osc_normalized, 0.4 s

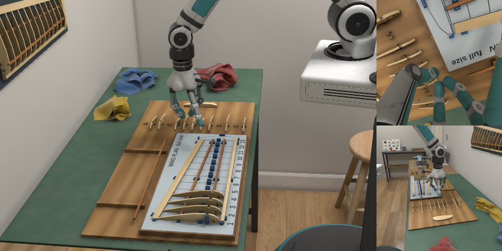R 517 197 91, -2 0 -100, 91 42 -1, 12, tips 0 -14 146, 113 -37 129, 8 11 147, -8 11 147, -111 -36 131. Base. Camera -86 1622 840, 34 -82 -46, -93 -36 -5

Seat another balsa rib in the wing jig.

[0.162, -0.273, -0.162, -0.007, -0.021, -0.306, 0.85, 0.000, 0.000, 0.000, 0.000, 0.000, 0.000, 0.000, 0.000, 0.000, 0.000, 0.000, 0.000, 0.000, 0.000, 0.000, 0.000, 0.000, 0.000]
